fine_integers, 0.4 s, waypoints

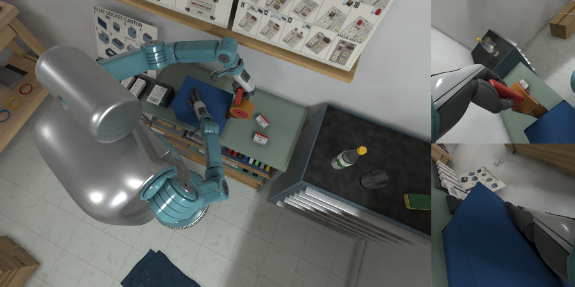R 387 112 986, 20 39 -90, 43 79 44, 30, tips 56 104 74, 26 144 97, 5 154 101. L 492 -62 1225, 0 16 -99, -34 93 15, 16, tips 17 -28 125, 23 -60 125, 3 -59 124. Base. Camera 59 -374 2072, 23 25 -94, 72 -69 -1
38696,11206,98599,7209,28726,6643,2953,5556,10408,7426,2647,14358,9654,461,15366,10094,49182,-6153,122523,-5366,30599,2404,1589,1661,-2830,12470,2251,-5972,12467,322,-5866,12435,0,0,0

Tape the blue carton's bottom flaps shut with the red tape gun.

38477,10966,97691,7173,28902,6168,1449,5647,10285,7534,2719,13976,10046,482,14672,10898,47912,-3911,122717,-5332,30706,3564,119,1834,-5651,11437,1970,-3943,11547,402,-4942,12024,11,-31,1
